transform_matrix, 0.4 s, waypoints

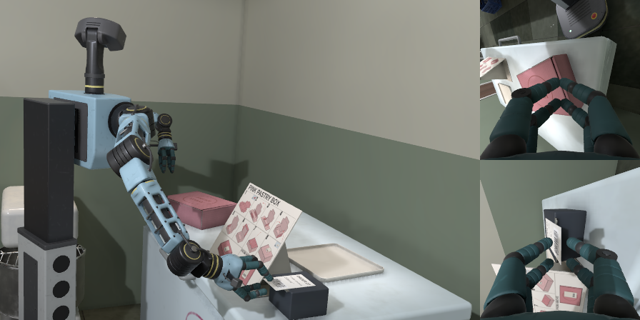R 109 -754 86, 87 -33 -36, -34 13 -93, 19, tips 19 -18 131, 19 18 131, -19 18 131, -19 -18 131. L 495 173 170, -23 -52 -82, 33 75 -57, 0, tips 18 6 130, 19 -7 130, -19 -5 130, -19 8 130. Base. Camera -827 -1597 612, 69 70 -17, 72 -69 6
right matrix: -0.355 -0.342 0.870 0.109 -0.935 0.126 -0.332 -0.754 0.004 -0.931 -0.364 0.086; gripper: 0.019; thumb: 0.019 -0.018 0.131; index: 0.019 0.018 0.131; middle: -0.019 0.018 0.131; ring: -0.019 -0.018 0.131
left matrix: -0.914 0.332 -0.233 0.495 0.405 0.751 -0.521 0.173 0.003 -0.571 -0.821 0.170; gripper: 0.000; thumb: 0.018 0.006 0.130; index: 0.019 -0.007 0.130; middle: -0.019 -0.005 0.130; ring: -0.019 0.008 0.130
base: 0.000 0.000 0.000

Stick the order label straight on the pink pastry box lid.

right matrix: -0.362 -0.286 0.887 0.138 -0.932 0.117 -0.343 -0.762 -0.006 -0.951 -0.309 0.076; gripper: 0.020
left matrix: -0.914 0.331 -0.234 0.495 0.406 0.751 -0.521 0.173 0.003 -0.571 -0.821 0.170; thumb: 0.018 0.004 0.130; index: 0.019 -0.004 0.129; middle: -0.019 -0.001 0.129; ring: -0.019 0.005 0.129
